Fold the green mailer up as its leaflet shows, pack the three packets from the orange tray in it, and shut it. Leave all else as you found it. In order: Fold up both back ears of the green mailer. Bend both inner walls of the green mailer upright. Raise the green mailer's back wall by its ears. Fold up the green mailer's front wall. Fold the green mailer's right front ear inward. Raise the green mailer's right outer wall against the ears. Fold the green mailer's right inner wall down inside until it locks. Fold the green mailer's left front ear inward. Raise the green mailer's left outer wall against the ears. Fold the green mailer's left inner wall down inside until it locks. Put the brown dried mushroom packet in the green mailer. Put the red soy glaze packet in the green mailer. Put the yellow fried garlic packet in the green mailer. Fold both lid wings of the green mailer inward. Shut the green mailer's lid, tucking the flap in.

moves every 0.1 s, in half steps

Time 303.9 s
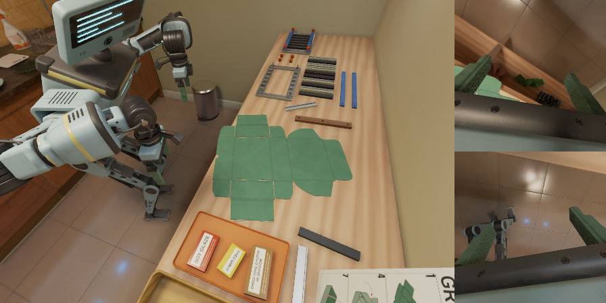C549 R443636353500600500503500400110e375585317 L450632454501600500496500600110e436588529

hold
R500494500 L500494500e503504497
R500480500e495474503 L500478500e507510496
R500462500500500498500e492454506 L500462500500500498500e508504494
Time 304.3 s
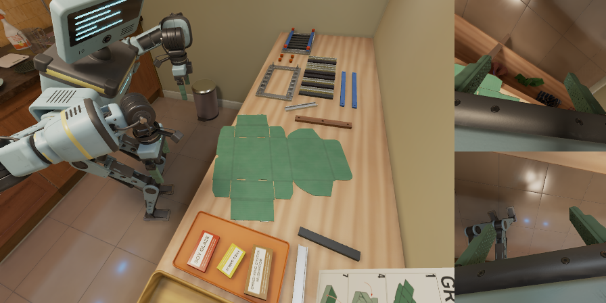C549 R443633353500600500503500400110e375582317 L450629454501600500496500600110e436589528

R500448500e492444508 L500450500e504492491
R500448500e494444507 L498448500e500484492
R500456500e497448505 L500456500e499480494
R500460500e497448505 L500460500e497476495
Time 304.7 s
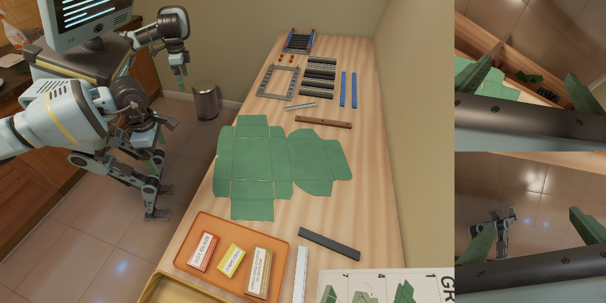C549 R443622353500600501503501400110e374571319 L450618454501600500496500600110e437586527

R500464500e499448506 L500464500e497478495
R500476500e501450504 L500476500e497484497
R502494500500500502500e503472503 L502494500500500502500e499500498
L502504499
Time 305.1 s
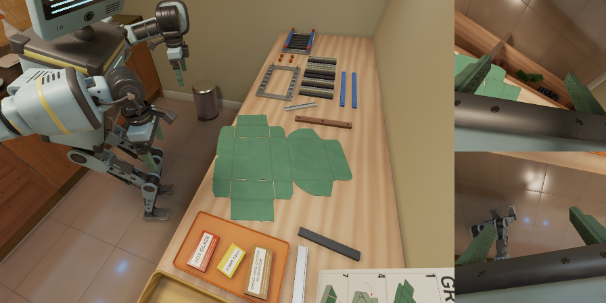C549 R443619353499600500503500400110e374561320 L450615454500600500496500600110e436583526

R500504500
hold
hold
B501500500
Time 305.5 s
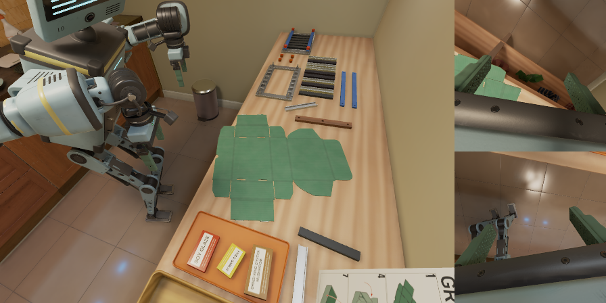C549 R443619353499600500503500400110e374561320 L450614454500600500496500600110e436584526

B506497497
B515492493
B526486488
B536480484
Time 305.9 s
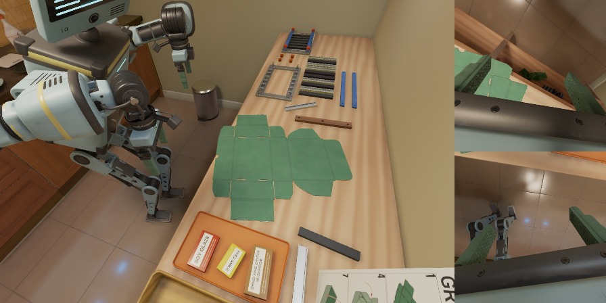C549 R448618347500600500501500400110e377561316 L457614447501600500498500600110e444584521

B545476480
B551472477
B555470475
B557469474
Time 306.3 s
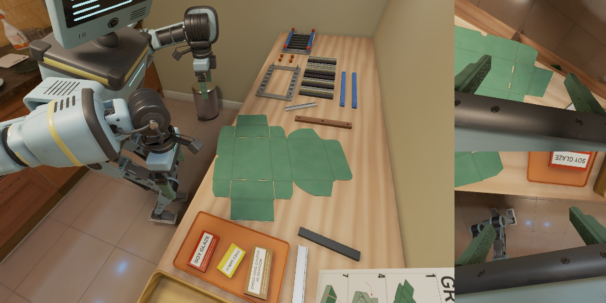C549 R463619328500600500494500400110e389561303 L480614427500600500505500600110e469584503

B557468474
B556469474
B552471476
B547474478
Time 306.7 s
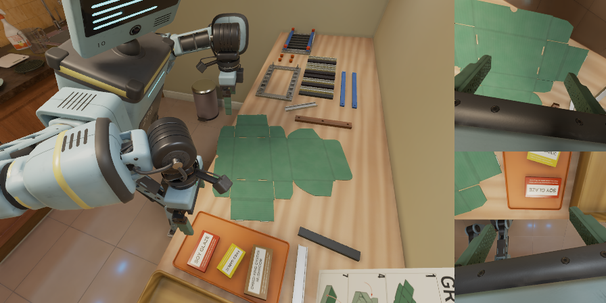C549 R477619306499600500486500401110e402561287 L501615404500600500513500599110e497584480

B540478481
B532483485
B522488490
B511494495
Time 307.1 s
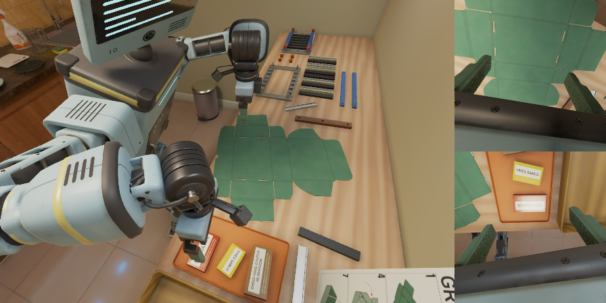C549 R484619294499600501482500402110e409561277 L512615391500600500517500599110e513584465

hold
hold
hold
hold
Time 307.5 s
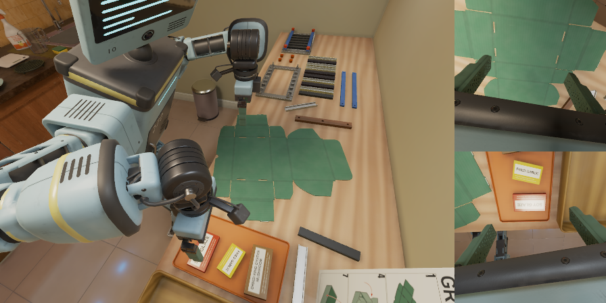C549 R483618295500600500482500402110e409561277 L511614392501600500517500599110e513584465

L502502499
hold
hold
hold
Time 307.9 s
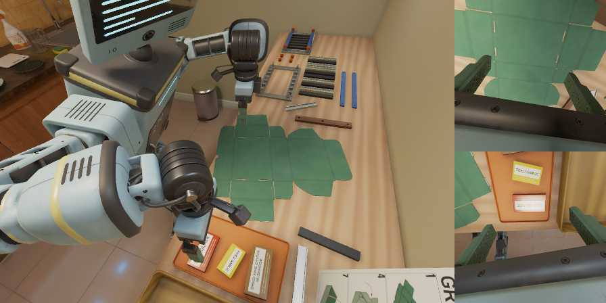C549 R483619295500600500482500402110e409561277 L511614392500600500517500599110e513584465

hold
R499500496502502499500
R499500494503504497500
R498502491505508497500
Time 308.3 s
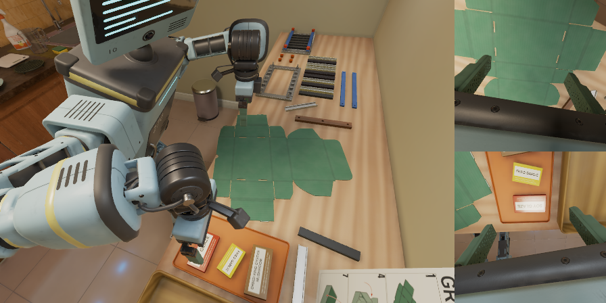C549 R483619294501600502481502402110e408563276 L512614392500600500517500599110e513584465

R497502489507510496500
R497504487510512494500
R498504485512512495500
R498506485512514493500e480534489
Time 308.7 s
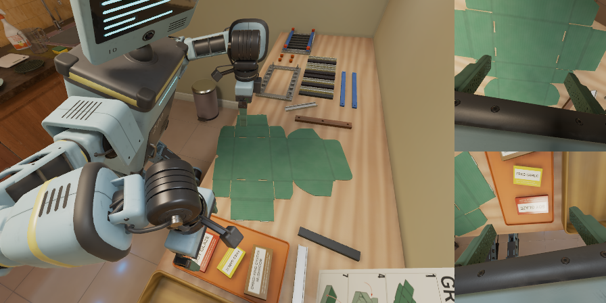C549 R483620291505599509472511405110e405569273 L512614392500600500517500599110e513584465

R501508486515516491500
R503512488516516492500
R504514491520516493500
R510516494522516493500
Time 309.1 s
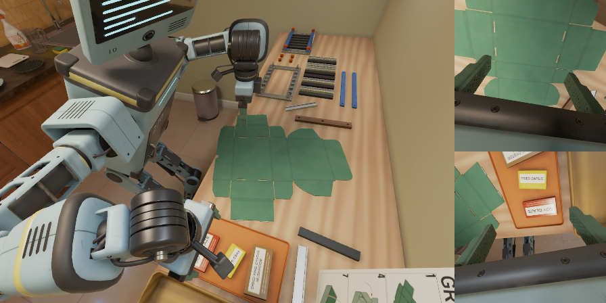C549 R484622289513597522462525411110e401580270 L512614392500600500517500599110e513584465

R515518499523514491500
R521520507525512492500
R527520515526510494500e514568495
R533520525526508494500e524574496
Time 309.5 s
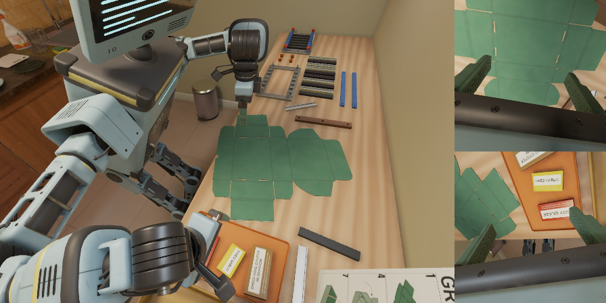C549 R489626291521590538456543421110e402595268 L511614392501600500517500599110e513583465

R541520535526506494500e537576499
R549516545526502496500e553572503
R554506555526498496500e562566507
R558504564523496498500e573556512
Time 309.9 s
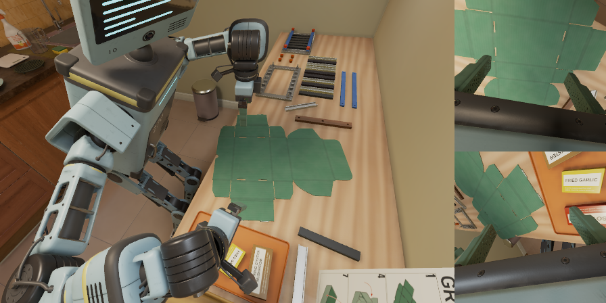C549 R498629300524582552457557430110e413611269 L511614391500600500517500599110e513584465

R559502570521492499500e574548516
R558500572515488499500e578532519
R555504571508484500500e578516519
R549506568503482503500e575504521
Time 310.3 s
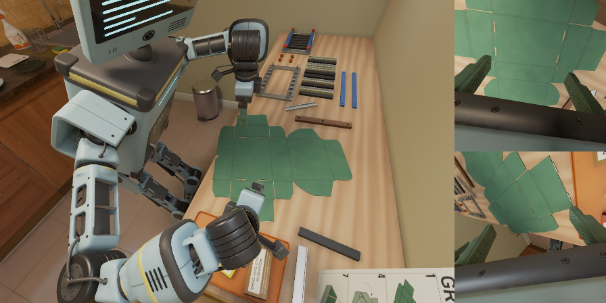C549 R511629316518576563463565433110e430618273 L512614392500600500517500599110e513584465

R546506565499482504500e575494523
R544504564495482503500e570484524
R540504563491482502500e568476523
R537502559487482501500e566468525
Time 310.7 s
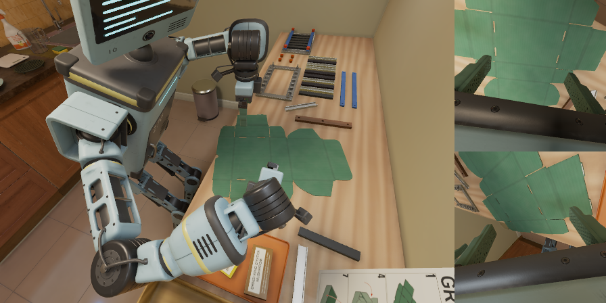C549 R521630332506579561473560425110e446615278 L512615392500600500517500599110e513584465

R534498554485482501500e563462528
R533496549484484500500e559456529
R530496545481486502500e554452530
R526494537479486501500e548450530
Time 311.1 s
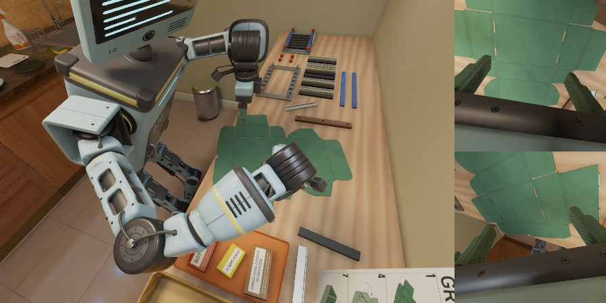C549 R528629342498587550482549415110e459606284 L512615392500600500517500599110e513584465

R525490531478488499500e544448531
R523490524476490498500e536446529
R520490517476492498500e528446528
R520486511478494497500e524448527
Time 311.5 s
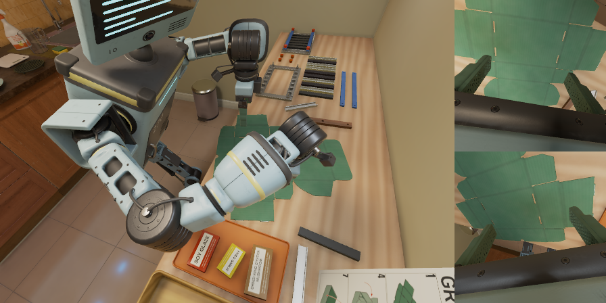C549 R533627347496594534489533406110e467594291 L512614392500600500517500599110e513584465

R519484507478494497500e522448528
R516486502478496497500e517456525
R515484499480498497500e515458524
R513486497482498498500e511462521
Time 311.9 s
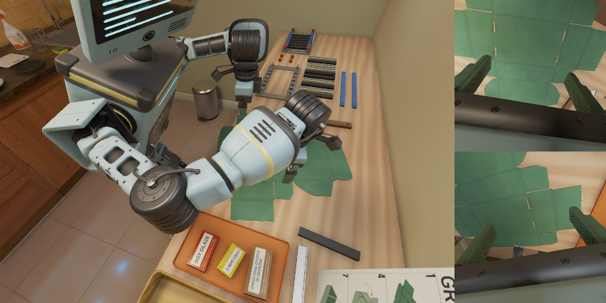C549 R536624347498598519492518402110e471584296 L512614392500600500517500599110e513584465

R514484495484498496500e507464520
R512486495486500497500e502468515
R508490494488500497500e503474513
R505490497492500498500e500482508
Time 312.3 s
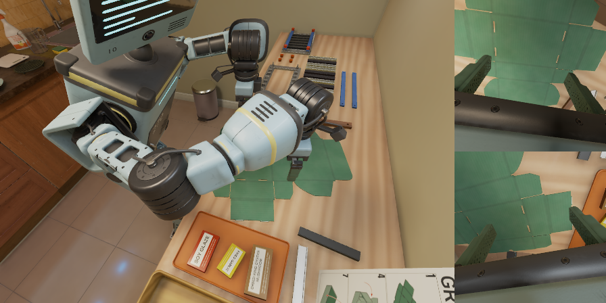C549 R538621346500600509493509401110e472577300 L512615392500600500517500599110e513584465

R503494497494500499500e501488506
R503496497
hold
hold
hold
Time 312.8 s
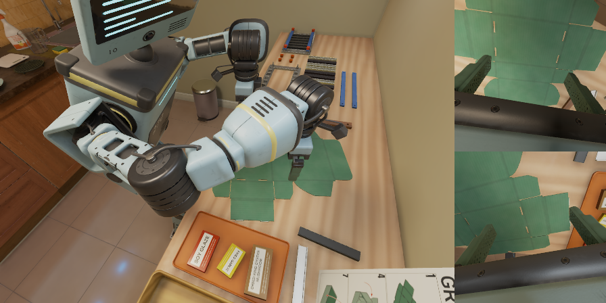C549 R539620345500600507493507400110e472576301 L512614392500600500517500599110e513584465

R500518502500500500460 L522524526498498500460e502488535
R501536502500500500460 L547546553498496501460e503484573
R503546505500500500460 L560554566498496501460e502500583
R501548502500500500463 L558556566498496501466
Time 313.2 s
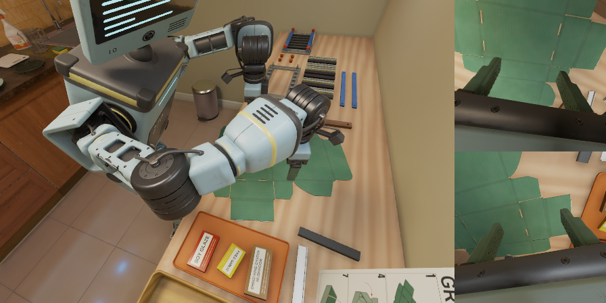C549 R539627346500600507493507400079e473579300 L519623401500600499515501599076e514583476

R502540500 L557550561496496499500
R500548500 L555556561498496501500
R501544502 L557552561498496501500
R503542503 L556552563496496499500
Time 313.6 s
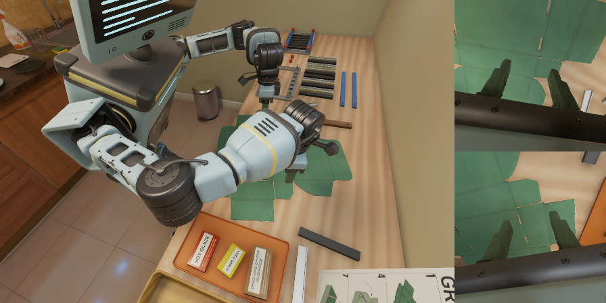C549 R539635346501600507493507401056e473583299 L530632412500600497512503599056e514590490

R501542502 L556554563496496499500
R501542502 L555556561498496501500
R502552500 L551562554498496501500
R502564500e506524501 L542570545498496500500
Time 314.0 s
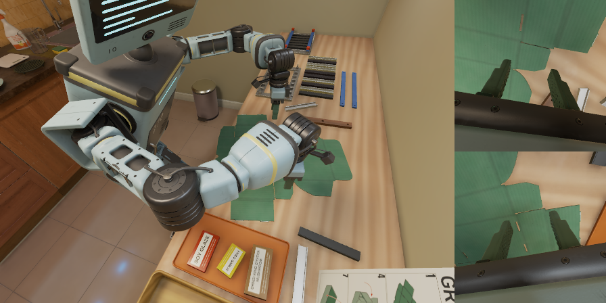C549 R540646347501600507493507401056e474588299 L543646427499600494509506599056e512598500

R500582500e509530504 L526582527498496500500
R500586502 L510582511498496500500
R500558500500500500500 L501554502
L500520500
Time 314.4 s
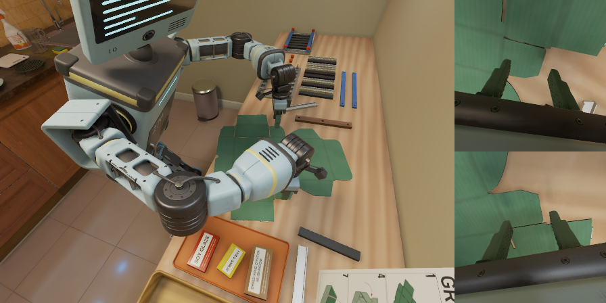C549 R540661347500600507493507400056e475595300 L547661431499600493507507600056e511606502

hold
hold
R503526503 L501526502
R505548503 L503550505
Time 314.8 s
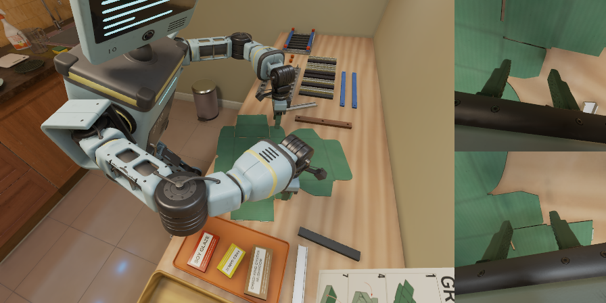C549 R540664347501600507493507401056e476596300 L547664431500600493507507600056e510606502

R503546503 L502548507
R501526502 L501526502
R500512500 L498512500
hold
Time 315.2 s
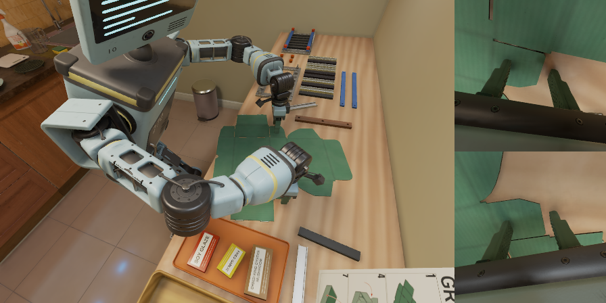C549 R541670347501600507493507400056e477599301 L548670432500600493507507600056e510609503

hold
R497506503 L498506491
R496504509 L496504484
R495502513 L495502478
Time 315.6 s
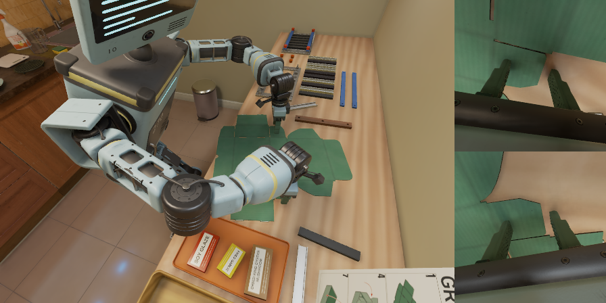C549 R540670348501600507494507400057e477599301 L547670431500600494506506600057e510609501

R494502515 L498500477496502501500
R503502511502506500500 L514500485496506501500
R514502510502508500500 L534502496498508500500
R520502509502510500500 L545502501500508500500
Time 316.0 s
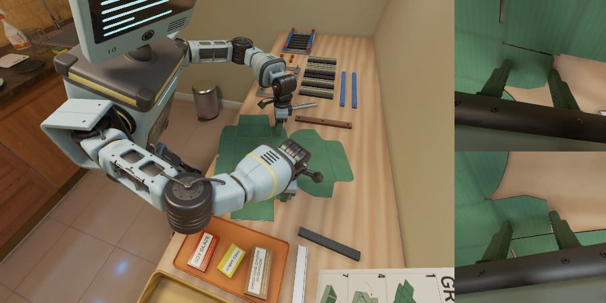C549 R541670350501600507491507401057e478599303 L549670428499600493509507599056e511610498

R522502510500510500500 L547502501498510500500
R522502510500510500500 L547502501498510500500
R520502509502508500500 L543502500498510500500
R514502510e507496512 L528502495
